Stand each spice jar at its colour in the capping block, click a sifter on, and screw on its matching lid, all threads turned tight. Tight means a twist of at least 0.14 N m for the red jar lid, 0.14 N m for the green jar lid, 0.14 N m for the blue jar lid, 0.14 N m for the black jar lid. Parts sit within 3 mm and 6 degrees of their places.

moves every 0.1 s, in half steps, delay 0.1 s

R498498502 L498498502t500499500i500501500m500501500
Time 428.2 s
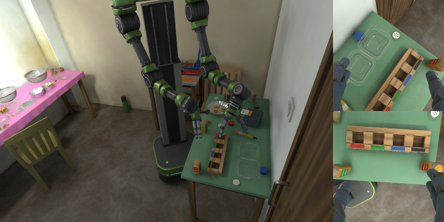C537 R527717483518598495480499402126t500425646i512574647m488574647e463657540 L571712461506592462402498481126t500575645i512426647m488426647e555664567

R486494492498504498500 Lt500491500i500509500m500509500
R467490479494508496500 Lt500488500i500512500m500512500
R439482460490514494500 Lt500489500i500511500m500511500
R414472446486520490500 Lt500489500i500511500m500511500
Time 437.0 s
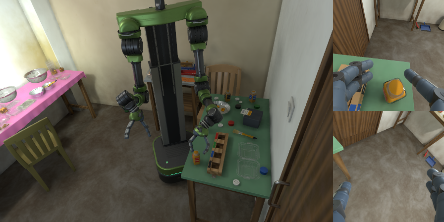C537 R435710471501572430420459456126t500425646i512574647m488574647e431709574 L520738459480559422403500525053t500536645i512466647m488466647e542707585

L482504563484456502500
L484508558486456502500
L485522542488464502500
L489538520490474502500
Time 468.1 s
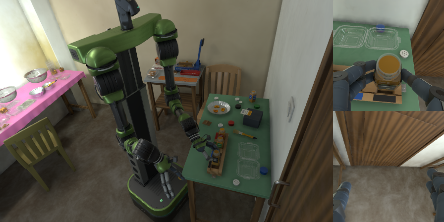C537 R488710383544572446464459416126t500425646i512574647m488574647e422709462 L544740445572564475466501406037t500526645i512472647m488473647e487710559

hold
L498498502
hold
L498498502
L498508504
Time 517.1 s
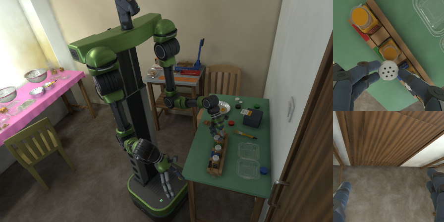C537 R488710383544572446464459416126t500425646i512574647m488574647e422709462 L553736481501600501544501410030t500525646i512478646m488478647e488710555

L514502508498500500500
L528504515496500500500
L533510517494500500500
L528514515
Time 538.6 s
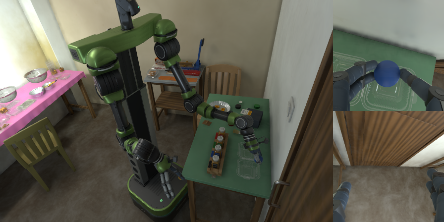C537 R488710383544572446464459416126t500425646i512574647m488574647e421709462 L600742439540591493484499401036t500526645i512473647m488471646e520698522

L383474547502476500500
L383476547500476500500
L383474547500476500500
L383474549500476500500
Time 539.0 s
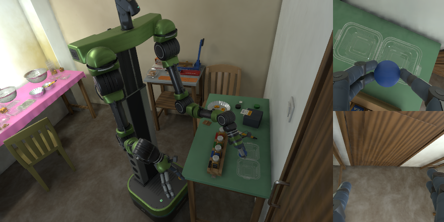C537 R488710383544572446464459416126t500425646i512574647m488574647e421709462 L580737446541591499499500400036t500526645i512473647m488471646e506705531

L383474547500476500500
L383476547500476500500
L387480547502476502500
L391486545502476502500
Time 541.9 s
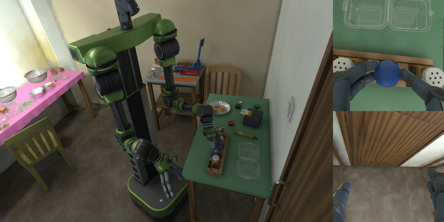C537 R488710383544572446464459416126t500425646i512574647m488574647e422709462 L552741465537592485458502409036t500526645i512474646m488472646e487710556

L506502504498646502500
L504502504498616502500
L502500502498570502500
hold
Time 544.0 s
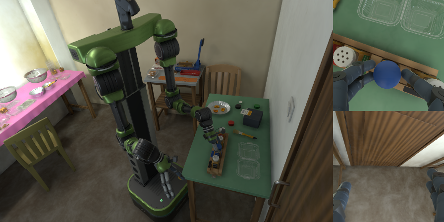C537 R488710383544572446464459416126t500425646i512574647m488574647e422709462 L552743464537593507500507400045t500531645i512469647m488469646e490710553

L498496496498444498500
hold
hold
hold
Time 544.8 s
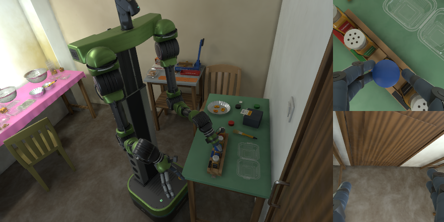C537 R488710383544572446464459416126t500425646i512574647m488574647e422709462 L552743464534592518533506406044t500531646i512470647m488470647e492709547

L498500502500516500500t500494500i500505500m500501500
L498500506500552500500t500498499i500502499m500502499
L496502508500592502500t500494498i500505499m500506498
L496502512500622502500t500490497i500508498m500510498
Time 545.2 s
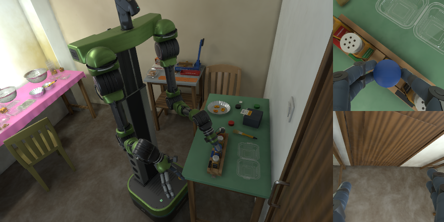C537 R488710383544572446464459416126t500425646i512574647m488574647e422709462 L551743464536592512515507401038t500527646i512472647m488472647e491710549

L498500510498634500500t500489497i500509498m500510498
L500498508498638500500i500510498
L502498506498638500500i500509498
L502498504498640500500
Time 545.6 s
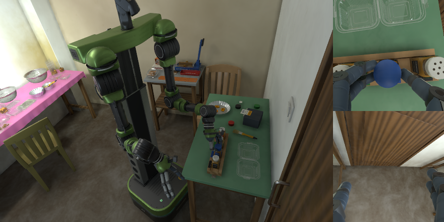C537 R488710383544572446464459416126t500425646i512574647m488574647e422709462 L551743465532593480433507426036t500527645i512473647m488473647e490710553

L504498504498632500500
L502498504498594502500
hold
hold
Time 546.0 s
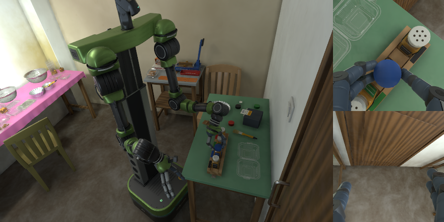C537 R488710383544572446464459416126t500425646i512574647m488574647e422709462 L551743465514592464403506477036t500527645i512473647m488473647e498709546

hold
hold
hold
Lt500491497i500507498m500507498
L498498500500498498500t500497499i500503499m500503499
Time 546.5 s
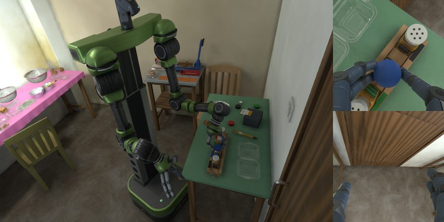C537 R488710383544572446464459416126t500425646i512574647m488574647e422709462 L551743465514593465403506478036t500527645i512473647m488473647e498709545

L498498500500494498500t500501500i500499500m500499500
L498498500500484500500t500502500i500498500m500498500
L498498500500448500500t500503500i500497500m500497500
L496500498500406500500t500503500i500497500m500497500
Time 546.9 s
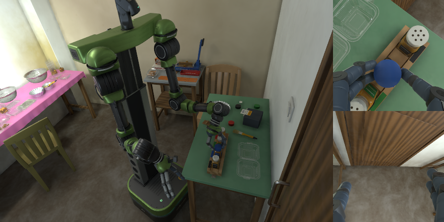C537 R488710383544572446464459416126t500425646i512574647m488574647e422709462 L551743465516593466404506472040t500529645i512471647m488472647e498709546

L494500496500376500500
L494498494498364500500
L496496494498360498500t500501500
L498496492498360498500
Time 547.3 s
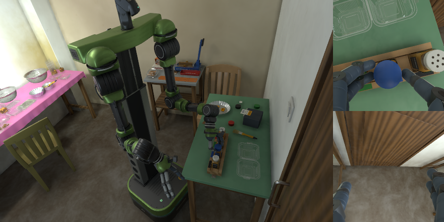C537 R488710383544572446464459416126t500425646i512574647m488574647e422709462 L551743465534593486446507416045t500531645i512469647m488469647e490710552

L500498490498362498500
L502498490496370498500
L502496492496406496500
hold
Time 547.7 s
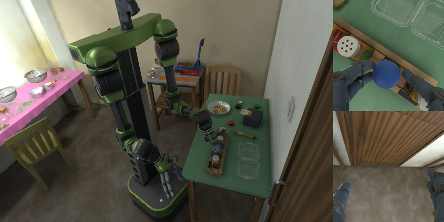C537 R488710383544572446464459416126t500425646i512574647m488574647e422709462 L552743464534593517528507404046t500532645i512469647m488469647e492709547

hold
hold
hold
L500498502500500500500
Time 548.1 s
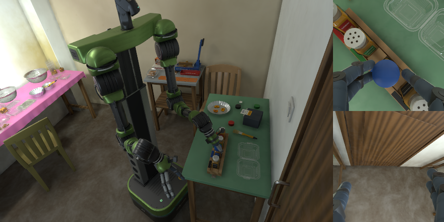C537 R488710383544572446464459416126t500425646i512574647m488574647e422709462 L552743464533592519535506407046t500532645i512469647m488469647e492709546

hold
L498500502t500495500i500505500m500505500
L496500504500502500500
L496500504500504500500i500505500m500505500
L498498504500506500500t500496500i500501500m500499500
L498498504500532502500t500497499i500503499m500503499
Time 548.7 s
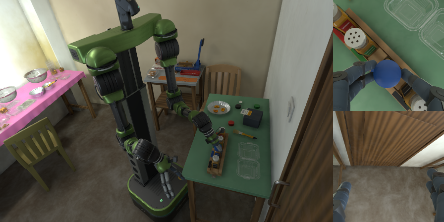C537 R488710383544572446464459416126t500425646i512574647m488574647e422709462 L551743464533592518534507406039t500528645i512472647m488472647e492709547

L496500506500574502500t500493498i500506498m500506498
L496500508500610500500t500490497i500510498m500510498
L496500510498630500500i500509498
L498498510498636500500t500490497
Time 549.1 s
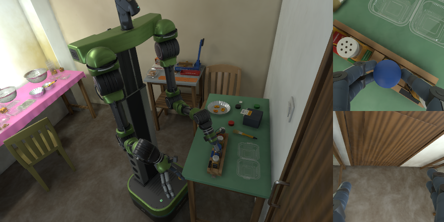C537 R488710383544572446464459416126t500425646i512574647m488574647e422709462 L551743464537593507500508400037t500527645i512473646m488473646e490710552

L500498506498638500500
L502498506498638500500
L504500504498638500500
L502498504498614502500
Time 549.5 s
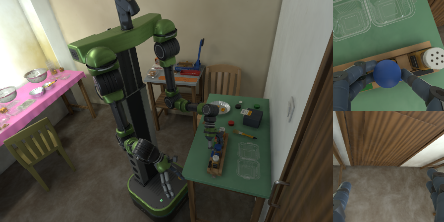C537 R488710383544572446464459416126t500425646i512574647m488574647e422709462 L551743465530593478428507431036t500526645i512473646m488473646e491710552

L500496502498570502500
hold
L498498502500508500500
L498498502
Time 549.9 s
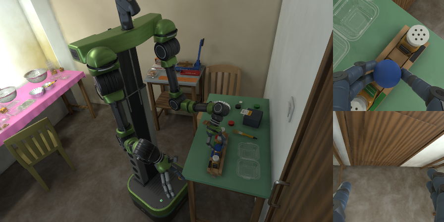C537 R489710383544572446464459416126t500425646i512574647m488574647e422709462 L551743465515592465403506475036t500526645i512473646m488473646e497709546

hold
hold
Lt500495499i500504499m500504499
L498498500500496500500t500499500i500500501m500501500
L498498500500494500500t500502500i500498500m500499500
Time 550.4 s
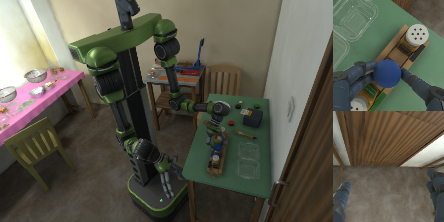C537 R488710383544572446464459416126t500425646i512574647m488574647e422709462 L551743465515593465403506475037t500527645i512473646m488473646e498709546

L498498500500484500500t500503500i500497500m500497500
L498498500500448500500
L496500498500406500500
L494498496500378500500t500501500
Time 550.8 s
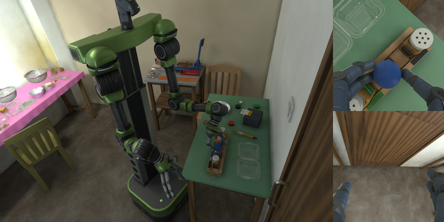C537 R488710383544572446464459416126t500425646i512574647m488574647e422709462 L551743465521593469409506458043t500529645i512470647m488470647e496709547

L494498494500366498500t500502500
L496496492498364498500
L498498492498362498500
L500498492498362498500
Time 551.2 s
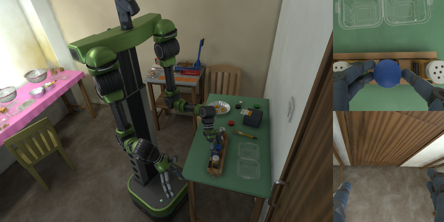C537 R488710383544572446464459416126t500425646i512574647m488574647e422709462 L551743465537593495466508406045t500531645i512469647m488470647e489710553

L502498492496370498500
L502494492496408496500
hold
L498498502500484498500
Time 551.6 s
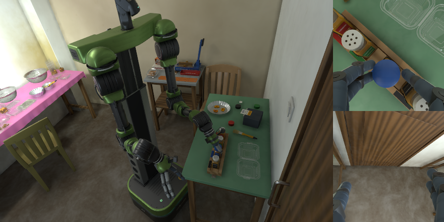C537 R488710383544572446464459416126t500425646i512574647m488574647e422709462 L552743464533593518532507406045t500531645i512469647m488469647e492709547

hold
hold
hold
L500498500498502500500t500499501i500502500m500502500
L500498502498504500500t500496501i500505500m500505500
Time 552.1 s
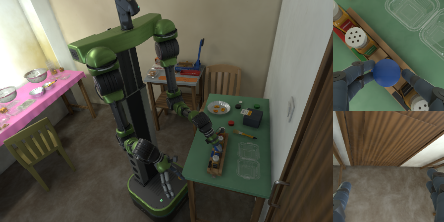C537 R488710383544572446464459416126t500425646i512574647m488574647e422709462 L551743464533592519536507407045t500531645i512469647m488469647e492709546

L500498502500508500500i500501500
L500498504500516500500t500495500m500505500
L498500504500552500500t500499500i500501500m500501500
L496500508500592502500t500495498i500505499m500503499
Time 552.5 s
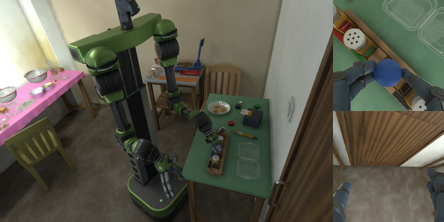C537 R488710383544572446464459416126t500425646i512574647m488574647e422709462 L551743464534592518531507405040t500528646i512471647m488472647e492709547

L496502510500622500500t500491497i500508498m500507498
L498500510498634500500t500489497i500510498m500509498
L500498508496638500500
L502498506498640500500
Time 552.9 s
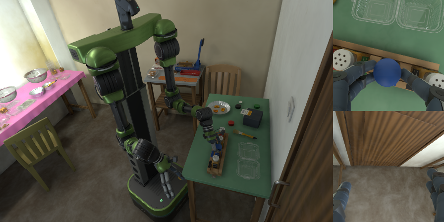C537 R488710383544572446464459416126t500425646i512574647m488574647e422709462 L551743465537593496471507405037t500527645i512472646m488474646e489710554

L504498506498640500500
L504498506498632500500
L502498504498594502500
hold
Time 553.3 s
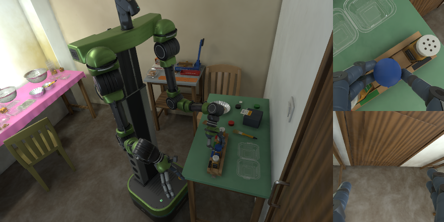C537 R488710383544572446464459416126t500425646i512574647m488574647e422709462 L551743465523592469411507456036t500527645i512472647m488474646e494709549

hold
Lt500492498i500507499m500507499
Lt500493499i500506499m500505499
Lt500495499i500505499m500504499
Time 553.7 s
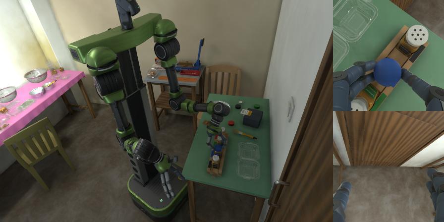C537 R488710383544572446464459416126t500425646i512574647m488574647e422709462 L551743465515592464403506476037t500527645i512472647m488474646e498709546

Lt500498500i500502500m500502500
L500498502500496500500t500501500i500499500m500499500
L498498502500494500500t500502500i500498500m500498500
L498500502500484500500t500503500i500497500m500497500
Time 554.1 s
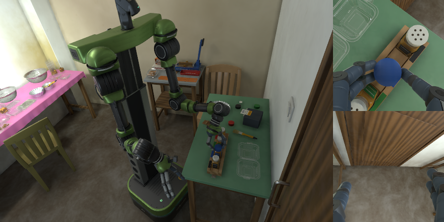C537 R488710383544572446464459416126t500425646i512574647m488574647e422709462 L551743465515592465403506475039t500528646i512471647m488473647e498709546

L496500498500448500500m500497500
L496500496502406500500
L494498496500378500500
L494496494500366500500
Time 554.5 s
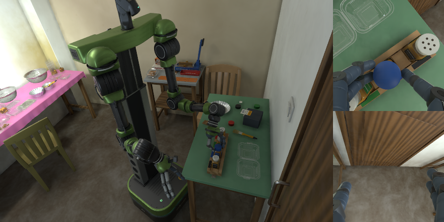C537 R488710383544572446464459416126t500425646i512574647m488574647e422709462 L551744465526593474418507443044t500530646i512469647m488470647e494710549

L496496494498364498500
L500498492498362498500t500501500
L500498492498362498500
L502498492496370498500
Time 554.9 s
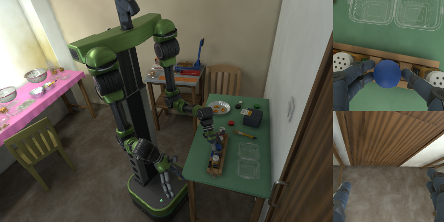C537 R488710383544572446464459416126t500425646i512574647m488574647e422709462 L551744465537593502485508401045t500531646i512469647m488470647e489710553

L500494492496408498500t500501500
hold
L498498502500484498500
hold
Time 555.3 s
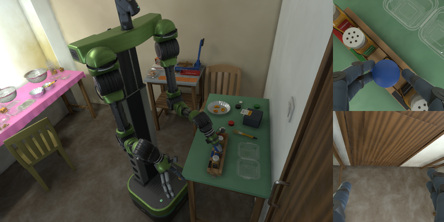C537 R488710383544572446464459416126t500425646i512574647m488574647e422709462 L551743464533593519535506407046t500532646i512469647m488469647e492709547

hold
hold
L500498502500502500500t500496500i500505500m500504500
L500498502500504500500t500495500i500506500m500505500
L500498504500506500500t500495500m500505500
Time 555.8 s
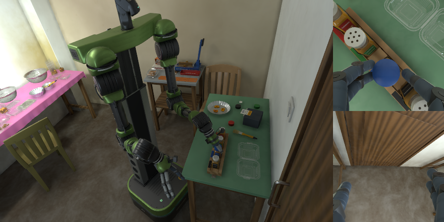C537 R488710383544572446464459416126t500425646i512574647m488574647e422709462 L551743464533592519535507407045t500531646i512469647m488470647e492709547

L500500504500516500500t500495500i500506500m500505500
L498500506500552500500t500497499i500503499m500502500
L496502508500592500500t500493498i500506498m500504499
L496502510500622500500t500489497i500509497m500508498
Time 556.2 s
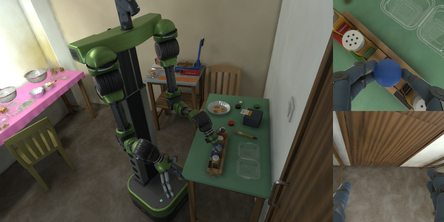C537 R488710383544572446464459416126t500425646i512574647m488574647e422709462 L551743464536592513518507402038t500528646i512473647m488473647e490710551

L498500508498634500500t500489497
L500498508498638500500
L502498508498638500500i500509498
L504498506498640502500
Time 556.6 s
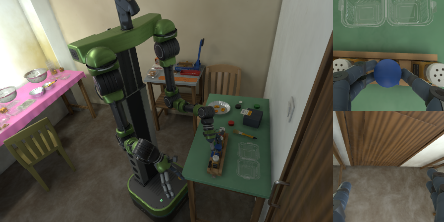C537 R488710383544572446464459416126t500425646i512574647m488574647e422709462 L551744465536593488452507412036t500527645i512473647m488474647e489710554

L504498506498632502500
L502498504498594502500
hold
L498498504502516500500
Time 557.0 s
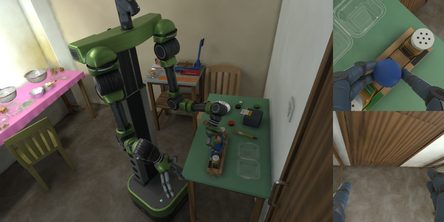C537 R488710383544572446464459416126t500425646i512574647m488574647e422709462 L551744465517592465405506469036t500527645i512473647m488474647e496709547

L498498502502504500500
hold
hold
hold
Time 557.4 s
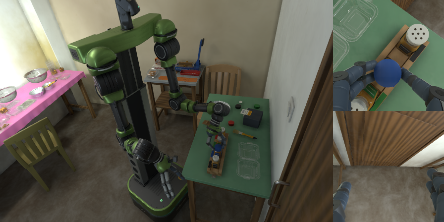C537 R488710383544572446464459416126t500425646i512574647m488574647e422709462 L551744465515592465403506476036t500527645i512473647m488474647e498709546

L500498502500498500500t500495499i500505499m500504499
L498498502500496500500t500500501i500501500m500501500
L498498502500494500500t500502500i500498500m500498500
L498500502500484500500t500503500i500497500m500497500
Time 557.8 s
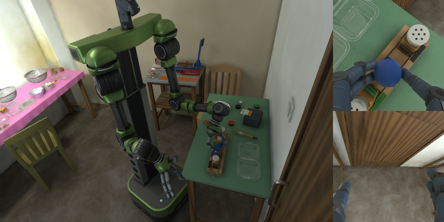C537 R488710383544572446464459416126t500425646i512574647m488574647e422709462 L551743465515592465403506475038t500528646i512473647m488473647e498709546

L498500498500448500500t500503499i500496500m500496500
L496500496500408500500
L494498496500378500500
L494498496500366500500t500501500
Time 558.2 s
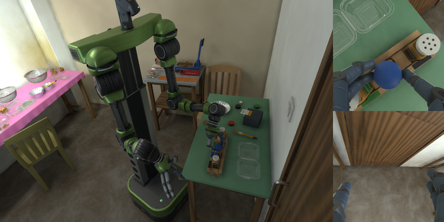C537 R488710383544572446464459416126t500425646i512574647m488574647e422709462 L551744465526593473418507443045t500531645i512469647m488470647e494710549

L496496494498362498500
L498498492498362498500
L500498490498362498500
L502498490496370498500i500501500
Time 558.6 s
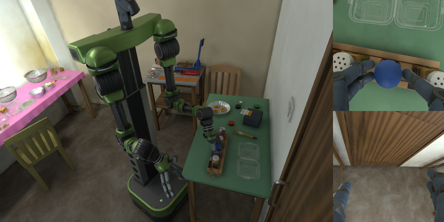C537 R488710383544572446464459416126t500425646i512574647m488574647e422709462 L551744465537593502485508401046t500532645i512469647m488469647e489710553

L502494492496408498500
L500496498
L498498502500484498500
hold
